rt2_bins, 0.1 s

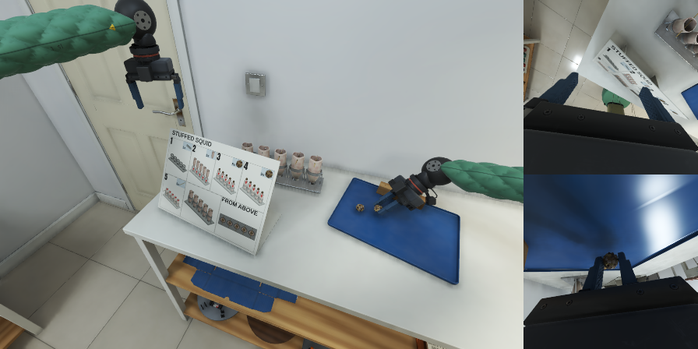R 702 -417 39, -2 63 -78, -100 -2 0, 27. L 806 297 375, 0 0 -100, 0 -100 0, 110. Base. Camera 149 -2 642, 77 0 -63, 0 -100 0

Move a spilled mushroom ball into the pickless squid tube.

0 127 126 128 115 127 128 195 128 128 128 128 128 128 0 128 128 128
